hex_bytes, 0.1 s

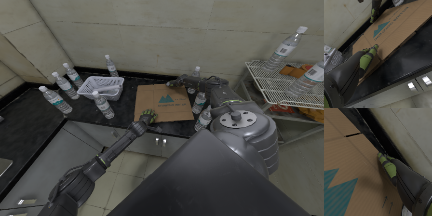R 94 657 696, -1 100 0, -32 0 95, 29, tips 56 104 75, 27 143 98, 5 153 102, -18 145 97, -40 123 85. L -84 662 373, 2 99 14, -13 14 -98, 28, tips 56 -104 75, 26 -140 101, 4 -153 102, -18 -145 97, -40 -123 86. Base. Head -40 52. Camera 1427, 0 79 61, 100 0 0

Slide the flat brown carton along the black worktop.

8027FA82C800800800B3B80080080080080080080080080080080080080080080080080A826800800800B57800800800800800800800800800800800800800800800800800800800800
